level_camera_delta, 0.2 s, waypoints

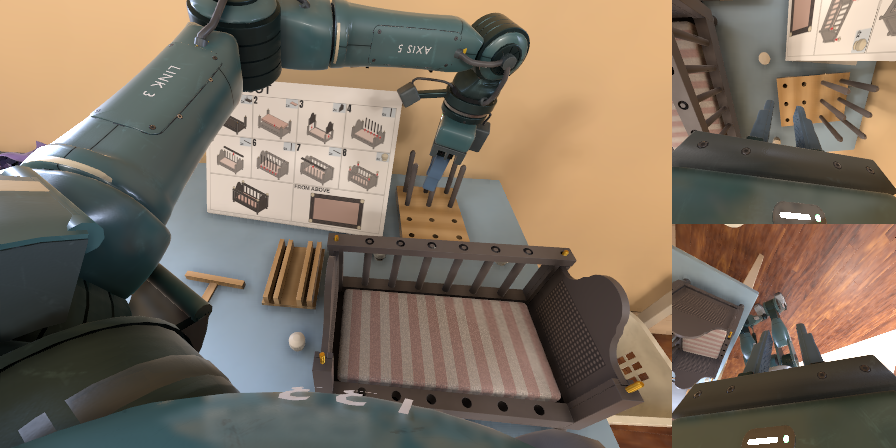R 488 212 34, -19 97 -16, 64 0 -77, 35. L 167 323 440, -13 99 8, 36 -3 93, 28. Base. Head 36 45. Camera 512, 0 71 71, 100 0 0

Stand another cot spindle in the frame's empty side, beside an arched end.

R500500500501500500500 L501513561502515508497 B500500500
